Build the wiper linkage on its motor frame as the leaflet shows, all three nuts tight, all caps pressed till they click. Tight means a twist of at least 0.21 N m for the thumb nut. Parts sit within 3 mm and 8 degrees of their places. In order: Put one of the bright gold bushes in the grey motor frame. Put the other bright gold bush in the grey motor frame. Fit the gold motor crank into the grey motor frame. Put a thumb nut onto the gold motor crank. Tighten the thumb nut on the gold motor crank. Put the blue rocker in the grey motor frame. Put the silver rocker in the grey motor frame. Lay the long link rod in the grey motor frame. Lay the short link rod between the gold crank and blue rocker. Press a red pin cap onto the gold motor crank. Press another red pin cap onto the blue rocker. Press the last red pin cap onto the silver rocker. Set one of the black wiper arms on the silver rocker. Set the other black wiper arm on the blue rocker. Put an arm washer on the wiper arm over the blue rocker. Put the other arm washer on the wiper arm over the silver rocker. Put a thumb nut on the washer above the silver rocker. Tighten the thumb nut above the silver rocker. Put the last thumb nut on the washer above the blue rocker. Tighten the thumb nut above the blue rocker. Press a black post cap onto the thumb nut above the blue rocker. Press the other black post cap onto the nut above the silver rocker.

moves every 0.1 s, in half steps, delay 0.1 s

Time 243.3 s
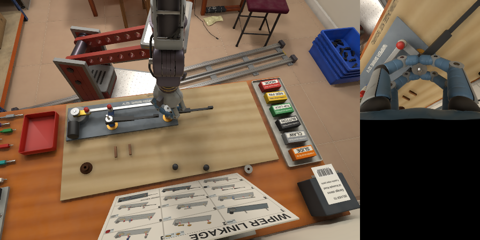C563 R497658342500600500576500434000t519492629i518506630m482506630r482494630e495521400

R501502504501624502500
R502502503500624500500
R502502503500624500500
R502502503500624500500
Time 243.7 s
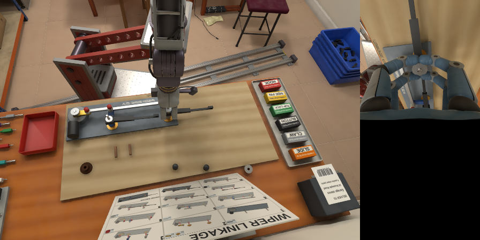C563 R497658342500600500498500400000t519492629i518506630m482506630r482494630e495521400

R502502503500624500500
R502502503500626500500
R502502503500626500500
R502502503500624500500m500490495r500508495
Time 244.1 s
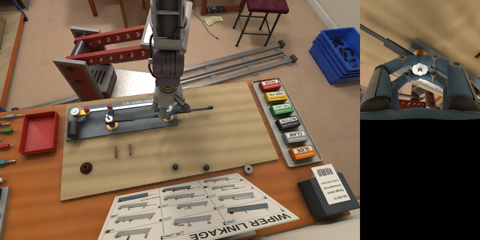C563 R497658342500600500421500439000t519492629i518506630m482506630r482494630e495521400

R502502503500624500500
R501502502500624500500
R503502500500624500500
R503502500501624502500
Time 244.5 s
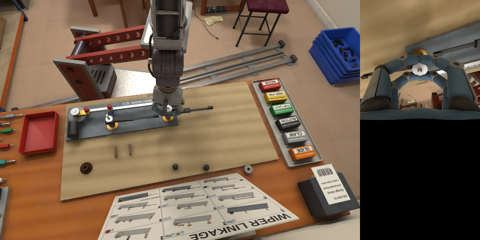C563 R497658342500600500402500522000t519492629i518506630m482506630r482494630e495521400

R503502500501624502500
R503502500500624500500
R501502502500616500500
R501502502500576500500
